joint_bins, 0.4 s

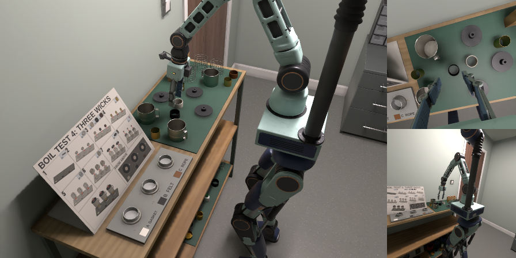R joints -4 24 -3 118 4 31 -2, 481 19 121, 11 2 -99, 1 -100 -2, 64. Torso joints 416. Base. Camera -32 1083 1004, 28 -69 -67, -93 -38 0

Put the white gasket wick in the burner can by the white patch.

154 151 121 105 137 135 118 118 128 128 128 128
